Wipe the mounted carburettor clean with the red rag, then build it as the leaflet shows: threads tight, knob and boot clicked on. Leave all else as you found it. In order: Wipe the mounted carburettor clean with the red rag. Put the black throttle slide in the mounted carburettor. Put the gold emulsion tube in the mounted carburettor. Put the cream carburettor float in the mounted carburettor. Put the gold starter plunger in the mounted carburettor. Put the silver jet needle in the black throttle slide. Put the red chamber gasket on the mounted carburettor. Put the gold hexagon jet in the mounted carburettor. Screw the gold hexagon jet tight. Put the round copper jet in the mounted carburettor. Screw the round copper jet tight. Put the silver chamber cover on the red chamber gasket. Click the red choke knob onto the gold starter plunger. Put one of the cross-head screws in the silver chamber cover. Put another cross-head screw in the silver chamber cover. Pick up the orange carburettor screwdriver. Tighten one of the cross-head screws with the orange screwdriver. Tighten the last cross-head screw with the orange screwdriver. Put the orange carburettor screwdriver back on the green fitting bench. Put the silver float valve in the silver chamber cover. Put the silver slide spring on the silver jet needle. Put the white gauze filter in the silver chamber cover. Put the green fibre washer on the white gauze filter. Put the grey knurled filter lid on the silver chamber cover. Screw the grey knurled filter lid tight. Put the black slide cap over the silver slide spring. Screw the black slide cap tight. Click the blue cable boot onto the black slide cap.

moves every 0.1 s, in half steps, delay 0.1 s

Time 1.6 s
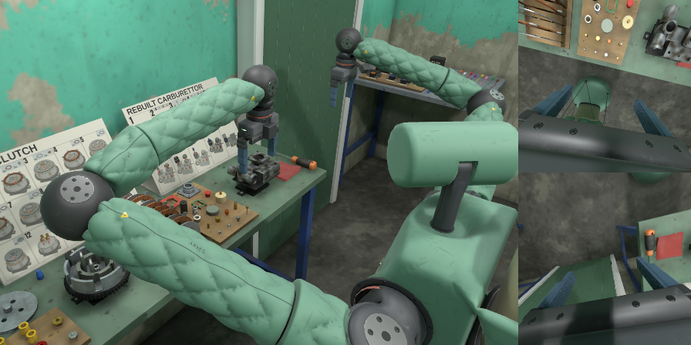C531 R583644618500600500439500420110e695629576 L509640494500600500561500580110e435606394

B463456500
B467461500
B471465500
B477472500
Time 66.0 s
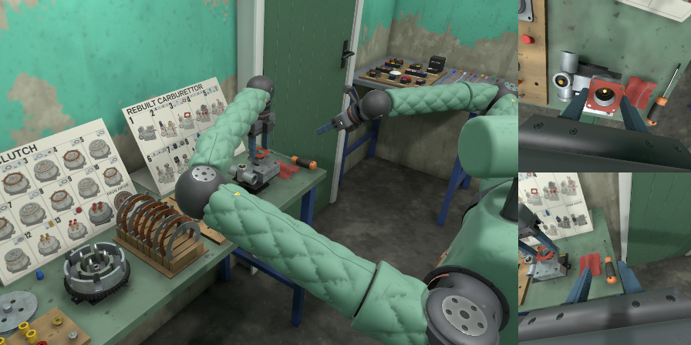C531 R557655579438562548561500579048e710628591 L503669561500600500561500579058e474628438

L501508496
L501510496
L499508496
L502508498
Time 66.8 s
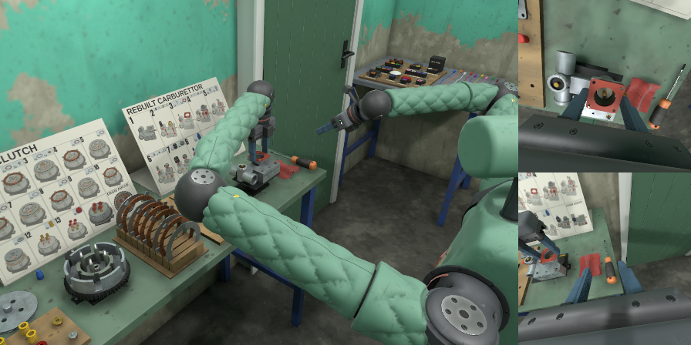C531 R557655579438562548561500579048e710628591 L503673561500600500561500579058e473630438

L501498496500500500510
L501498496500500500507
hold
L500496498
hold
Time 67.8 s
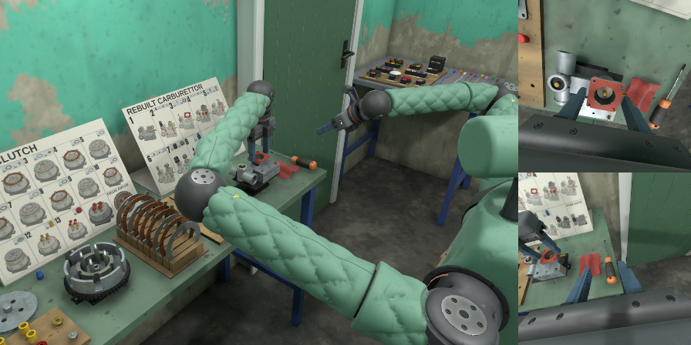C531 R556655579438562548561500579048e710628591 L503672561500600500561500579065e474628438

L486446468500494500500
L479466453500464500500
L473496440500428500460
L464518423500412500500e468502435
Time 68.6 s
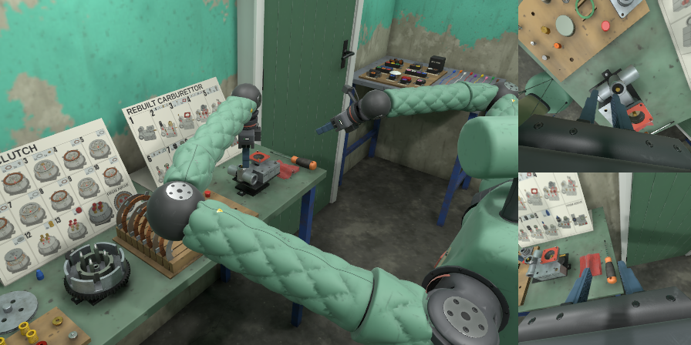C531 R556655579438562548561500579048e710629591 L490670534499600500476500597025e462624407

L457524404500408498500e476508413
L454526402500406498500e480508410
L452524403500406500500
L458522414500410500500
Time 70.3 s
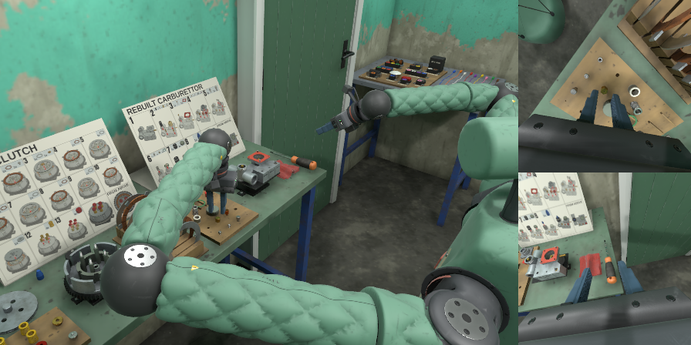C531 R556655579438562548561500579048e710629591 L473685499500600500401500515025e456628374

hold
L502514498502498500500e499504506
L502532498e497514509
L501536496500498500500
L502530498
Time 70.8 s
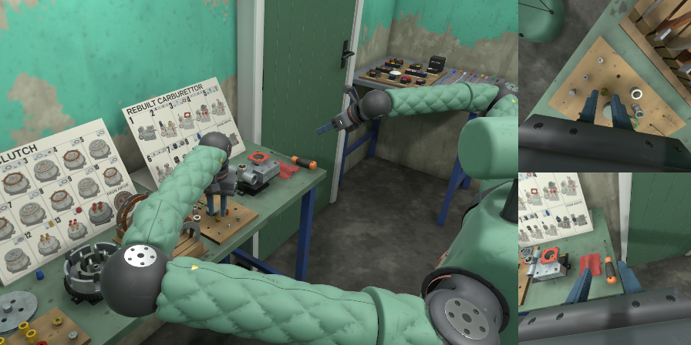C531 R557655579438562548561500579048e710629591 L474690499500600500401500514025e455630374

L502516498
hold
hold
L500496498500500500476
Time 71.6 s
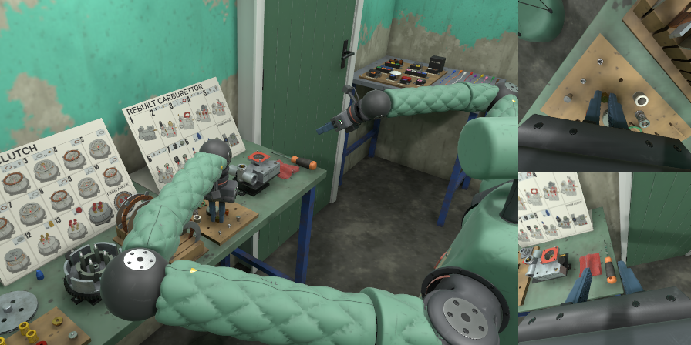C531 R557655579438562548561500579048e710629591 L474693499500600500401500514014e455631374

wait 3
L501488496
L502476498
L508458509
L518448521500494500500
L531454537500468500500
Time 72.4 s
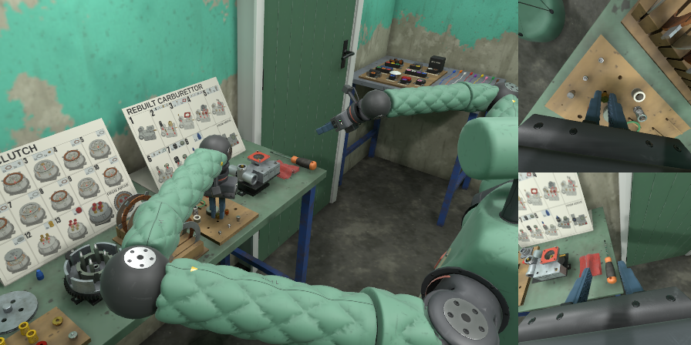C531 R556655579438562548561500579048e711629591 L475687501500600500401500513014e456628377

L542464554500440500500e512470569
L550468566500428500500e517468584
L556466575502428500500e522466592
L560464577502430500500
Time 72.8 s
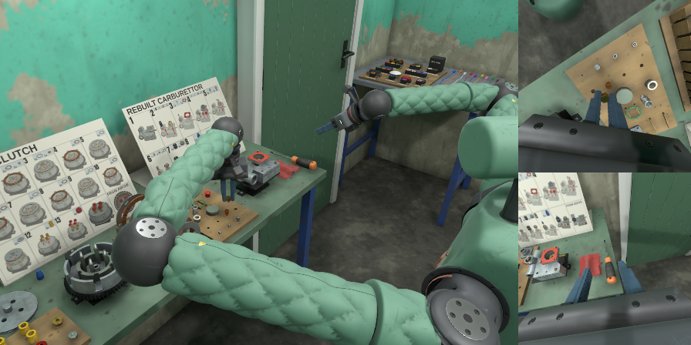C531 R557655579438562548561500579048e710629591 L484680514500600500404500471014e460620392

L558464577500430502500
L558466577500430500500
L558466575502430500500
L553468568502428500500
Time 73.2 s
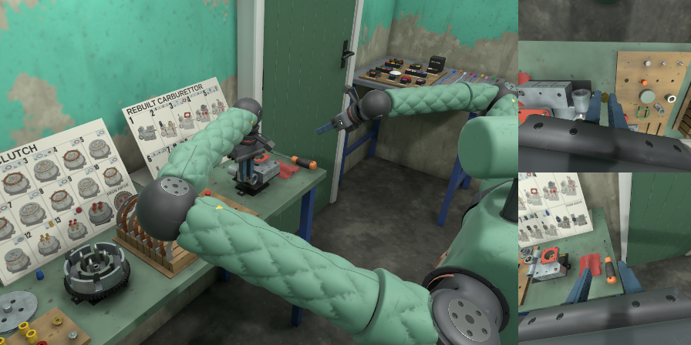C531 R557655579438562548561500579048e710629591 L497673531500600500432500426014e467612411

L547474561502432500500e542468576
L532500541500458500500e529490558
L520520523
L507520507
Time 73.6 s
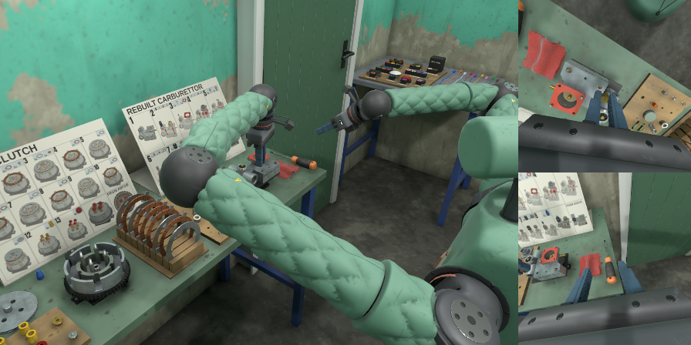C531 R557655579438562548561500579048e710629591 L506671543500600499466500406014e472608421

hold
hold
hold
hold
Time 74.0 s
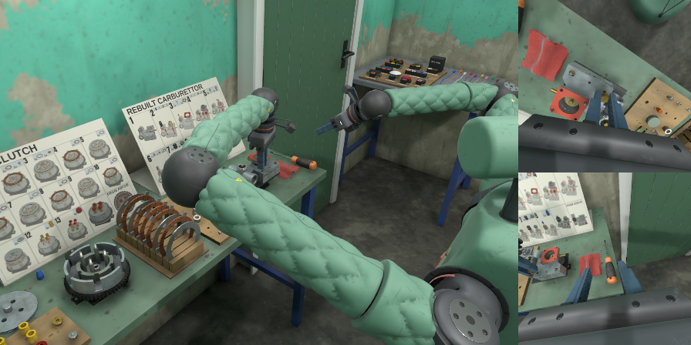C531 R556655579438562548561500579048e710629591 L506673544500600500466500406014e472608422

L500498498
L500500498
L500504498
L499508496
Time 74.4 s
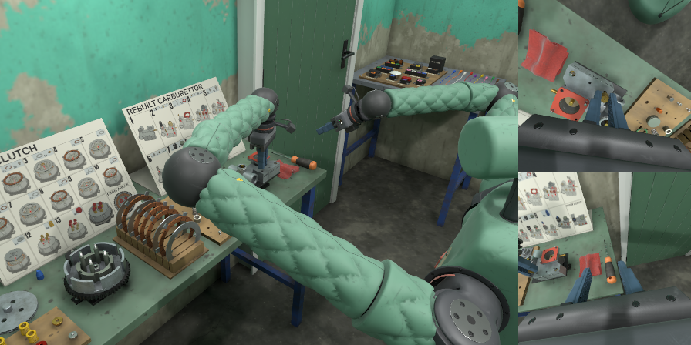C531 R557655579438562548561500579048e710629591 L506673544500600500466500406014e472609422

L499510496
L502508498
L502504498
L502500498
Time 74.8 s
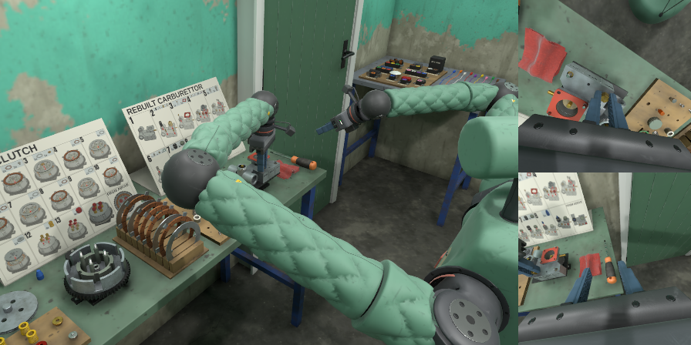C531 R556655579438562548561500579048e710629591 L506675544500600500466500406014e472609422

hold
hold
L502500498500522500500
L502500498502550500500
L502500498502578500500
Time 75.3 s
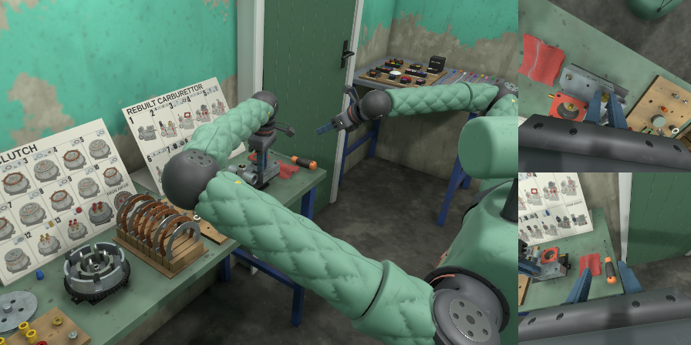C531 R557655579438562548561500579048e710629591 L506675544500600500450500413014e471611422

L502500498500602500500
L502500498500612500500e492538514
L502500498500614500500
L502500498500612500500
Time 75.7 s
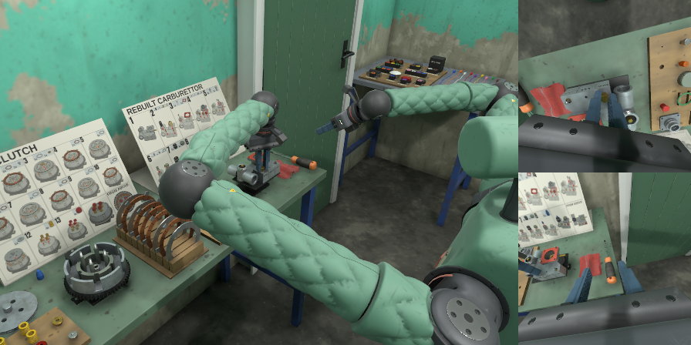C531 R557655579438562548561500579048e710628591 L506676544500600500403500474014e469617423

L501500496500614500500
L501500496500614500500e496532511
L501500496500614500500
L501500496500614500500
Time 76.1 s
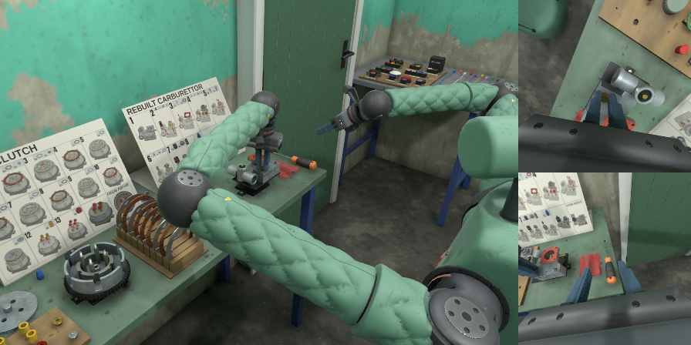C531 R557655579438562548561500579048e710629591 L506676544499600500417499555014e468623423

L501500496500614500500
L499500496500616498500e498530513
L499500496500612498500
L499500496500614500500
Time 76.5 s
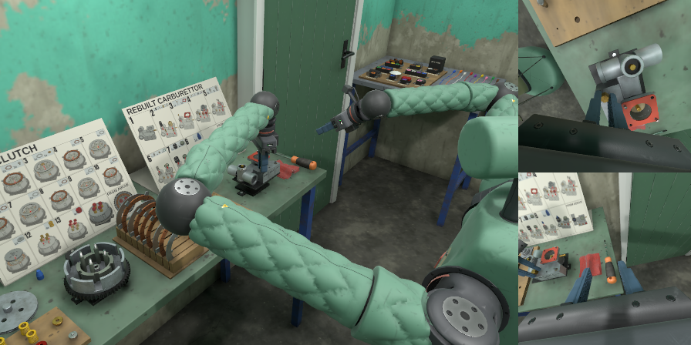C531 R557655579438562548561500579048e710629591 L506676544500600500487500599014e467628424

L499500496500612500500
L499500496500612500500
L499500496500612500500e500522510
L499500496500608500500
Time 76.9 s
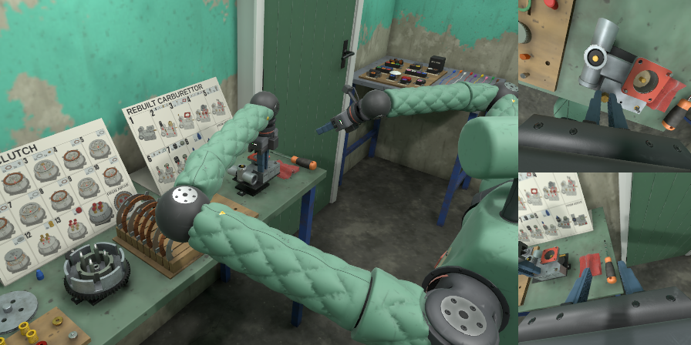C531 R556655579438562548561500579048e710629591 L506676544500600500564500577014e466632424

L499500496500608500500
L500500498500608500500
L500500498500606500500
L500500498500576500500
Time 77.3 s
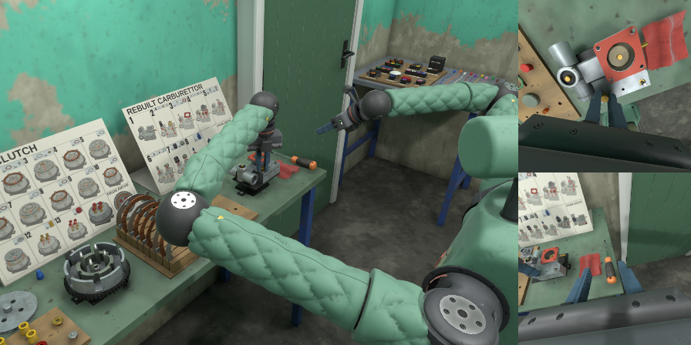C531 R556655579438562548561500579048e710628591 L506676544500600500600500507014e466636425

L500500498500532500500
hold
hold
L500498498
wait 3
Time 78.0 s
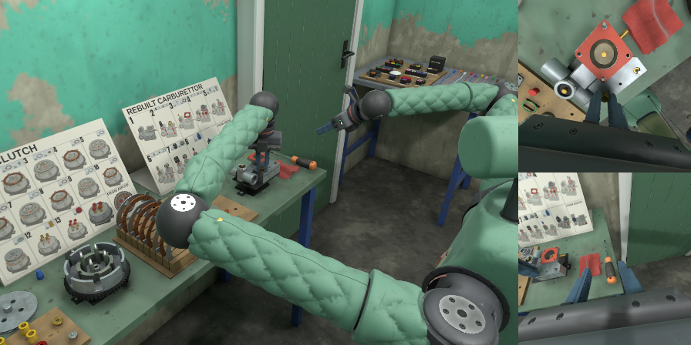C531 R557655579438562548561500579048e710629591 L506676544500600500600500493014e466637425

L502498498500500500510
L500498498500500500509
hold
hold
L501496496502492500500
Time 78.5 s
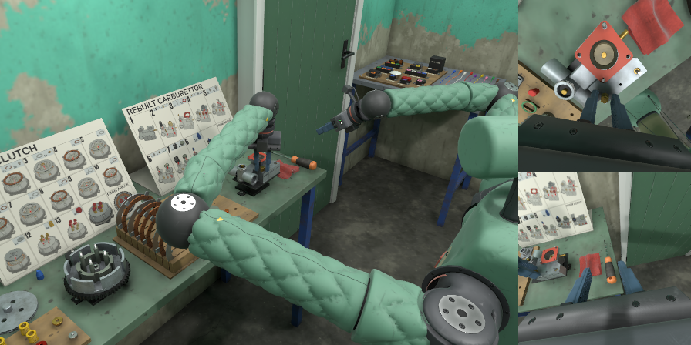C531 R557655579438562548561500579048e710628591 L506676544500600500600500493023e466637425

L501496496502454500500
L500498498500414500500
L500500498500394500500
L502498498500390500500
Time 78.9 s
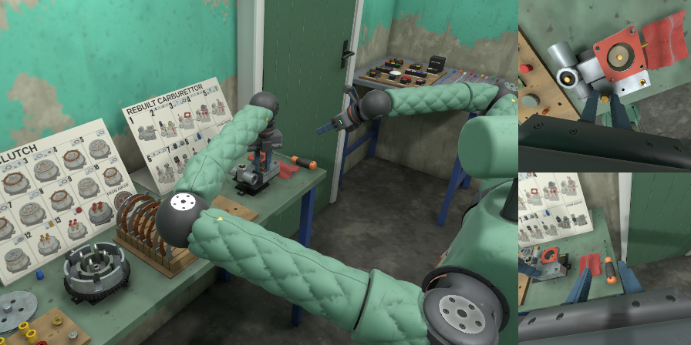C531 R557655579438562548561500579048e710628591 L506676544500600500589500545023e466636425

L502496498500388500500e505486505
L500496498500392500500
L499498496500390500500
L499498496500388500500
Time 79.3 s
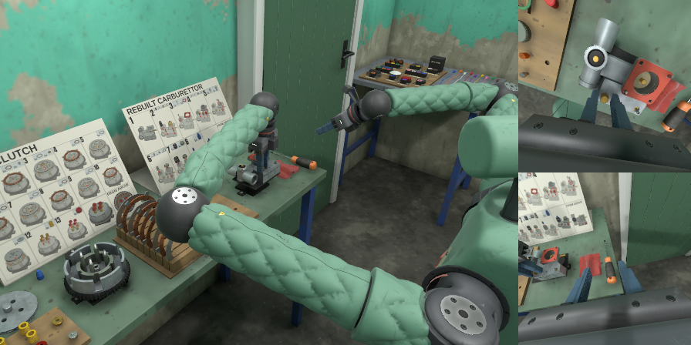C531 R557655579438562548561500579048e710628591 L506676544500600500526500596023e466632424

L500496498500390500500e505488505
L502496498502392500500
L502496498500392500500
L502496498500390500500e507484507
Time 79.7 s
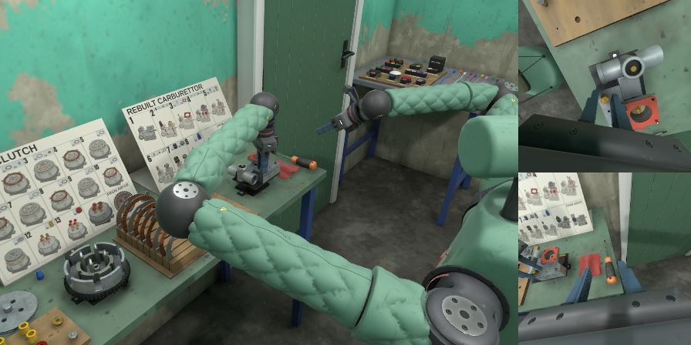C531 R557655579438562548561500579048e710628591 L506676544500600500447500585023e467628424

L500496498500388500500
L499498496500388500500
L499498496500390500500
L502496498500388500500e509478506
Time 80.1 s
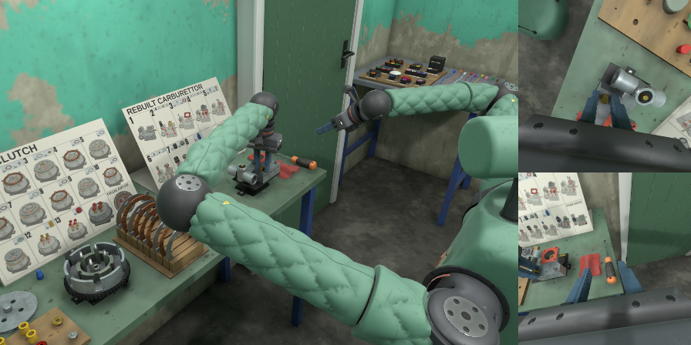C531 R557655579438562548561500579048e710628591 L506676544500600500402500518023e468623423

L502496498500390500500
L502496498500388502500
L500496498500390502500
L500498498500390500500
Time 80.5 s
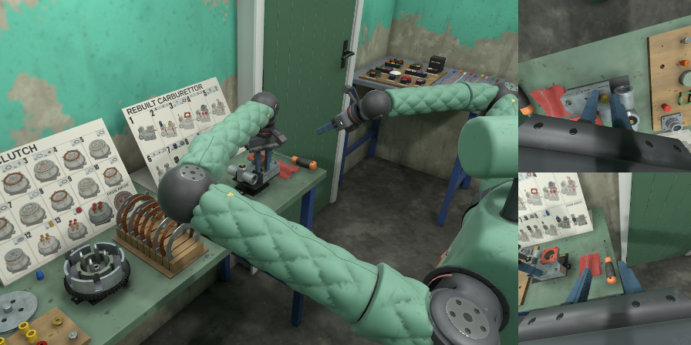C531 R557655579438562548561500579048e710629591 L506676544500600500420500440023e469617423

L500496498502388500500
L501498496500390500500e514472508
L501496496500392500500
L502496498500388500500
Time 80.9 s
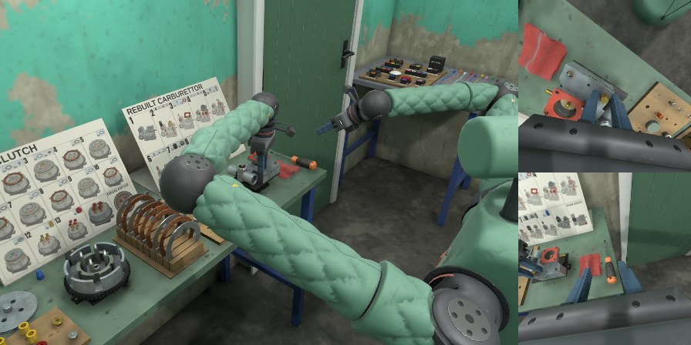C531 R556655579438562548561500579048e710628591 L506676544500600500491500400023e472610422

L500496498500392500478
L500496498500426500500
L502496498500472500500
L502498498
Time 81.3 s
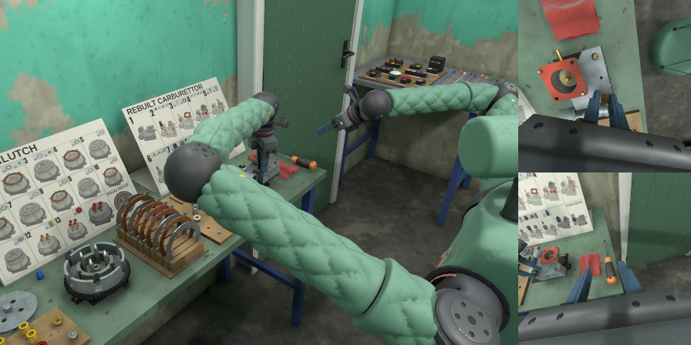C531 R557655579438562548561500579048e710628591 L506676544500600500544500410014e473606422

hold
hold
L500498498500524500500
L500498498500550500500
L502498498502578500500
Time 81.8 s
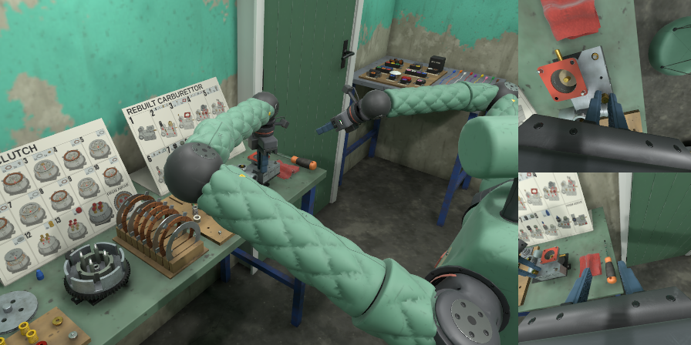C531 R557655579438562548561500579048e710628591 L506676544500600500533500405014e473608422

L502498498502600500500
L502498498500612500500e490540512
L502498498500612500500
L502498498500612500500
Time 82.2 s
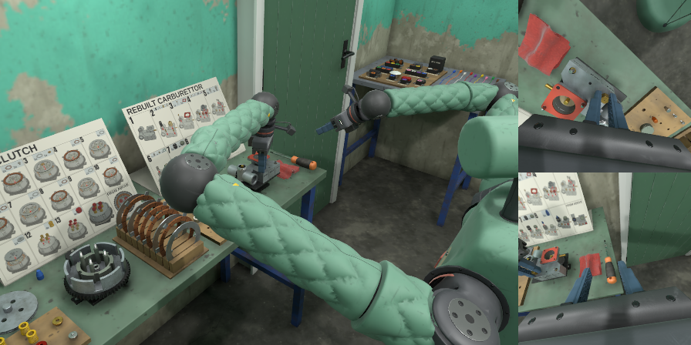C531 R556655579438562548561500579048e710628591 L506676544500600500461500408014e470614423

L502498498500614500500
L502498498500614498500e494536511
L502498498500614498500
L500498498502612500500
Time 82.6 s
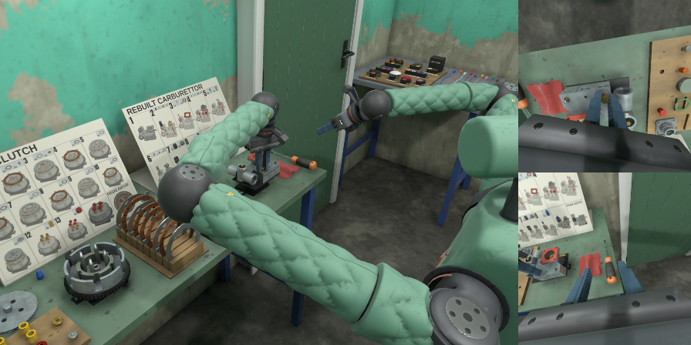C531 R556655579438562548561500579048e710629591 L506676544500600500405500468014e469620423

L500498498502612500500
L499498496500614500500
L501498496500612500500e498528513
L499498496500610500500
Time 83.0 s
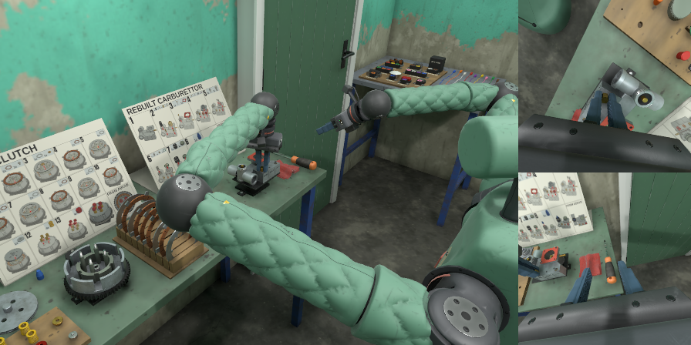C531 R557655579438562548561500579048e710628591 L506676544500600500413500550012e467626424

L499498496500610500500
L500498498500612500500
L500498498500612500500
L500498498500612500500e500524510
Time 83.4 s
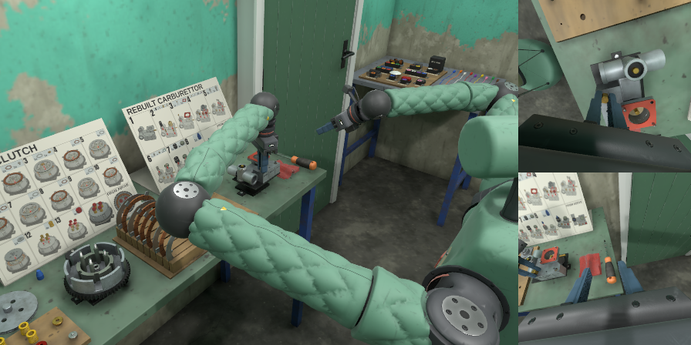C531 R557655579438562548561500579048e710628591 L506676544500600500479500598012e466631424

L500498498500610500500
L500498498500612500500
L500498498500612500500
L500498498500612500500e502518512
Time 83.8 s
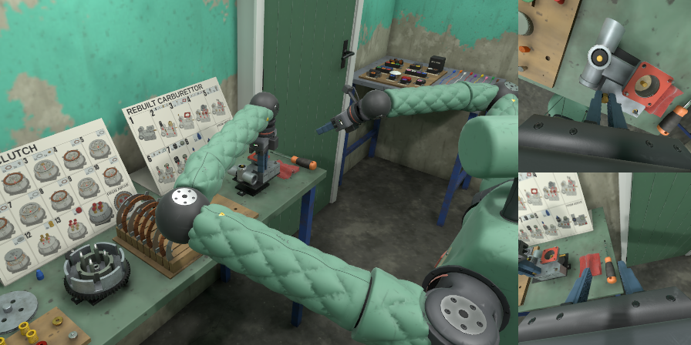C531 R557655579438562548561500579048e710628591 L506676544500600500558500581012e466635425

L500498498500610500500
L500498498500612500500
L500498498500602500500
L500498498500564500500
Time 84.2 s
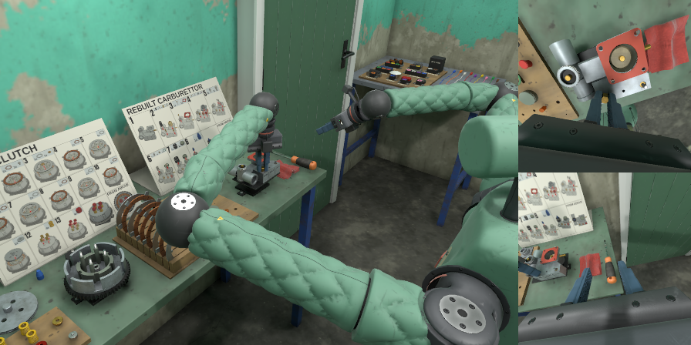C531 R557655579438562548561500579048e710628591 L506676544500600500599500512012e465638425

L500498498500524500500
hold
hold
L500498498500498500510
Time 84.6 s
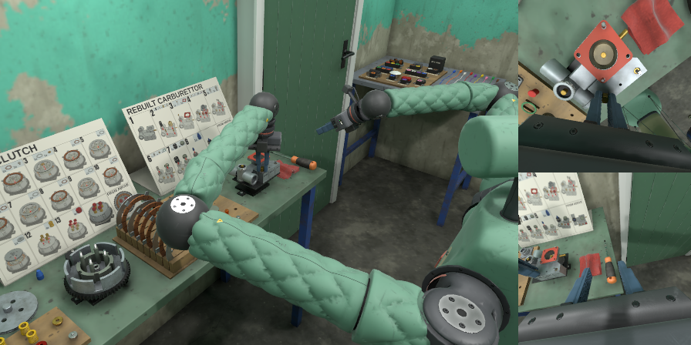C531 R557655579438562548561500579048e710628591 L506676544500600500600500492012e465638425

hold
hold
hold
L502496498502492500500
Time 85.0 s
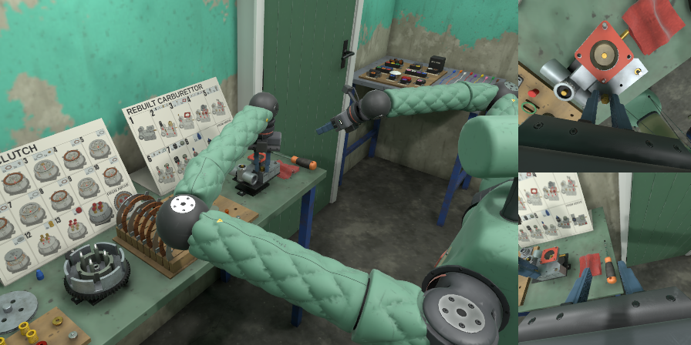C531 R556655579438562548561500579048e710628591 L506676544500600500600500493022e465638426

L502496498502454500500
L501498496500412500500e506490509
L501498496500394500500
L500496498500390500500
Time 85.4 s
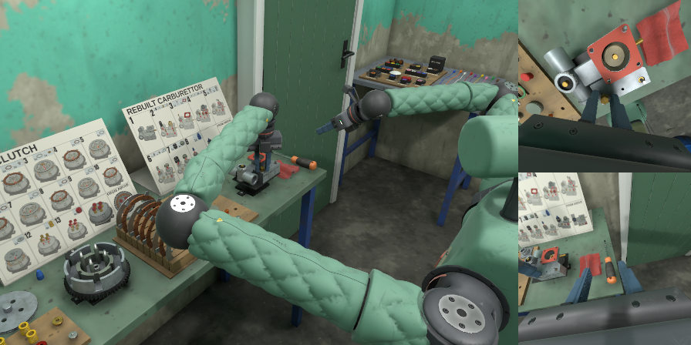C531 R556655579438562548561500579048e710629591 L506677544500600500593500537022e466636425

L500496498500392500500
L502496498500390500500
L501498496500390500500e505486505
L499498496500388500500
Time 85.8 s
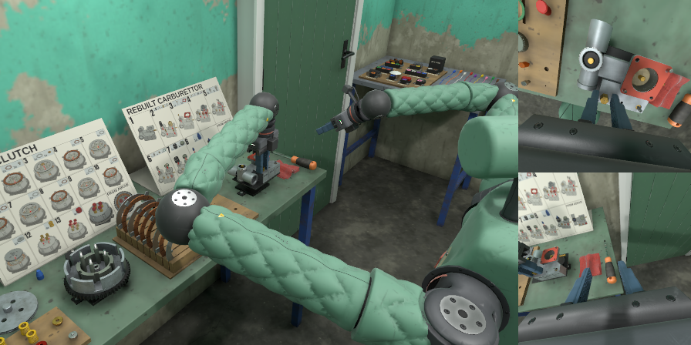C531 R556655579438562548561500579048e710628591 L506676544500600500537500593022e466632425

L500496498502388500500
L502496498502390500500
L501496496500392500500
L500496498500388500500e508482509
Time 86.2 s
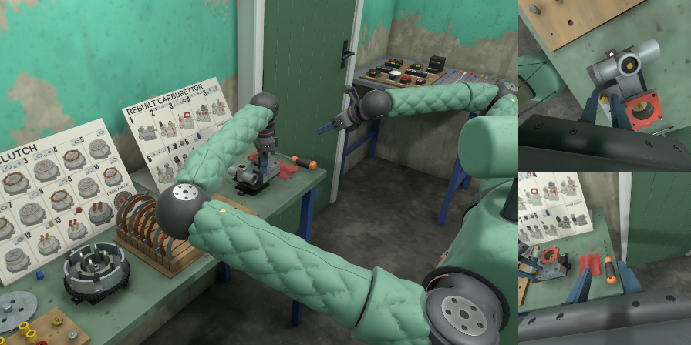C531 R557655579438562548561500579048e710628591 L506676544500600500456500590022e466629424

L500496498500388500500
L502496498500390500500
L501498496500388500500
L499496496500390500500e509480506
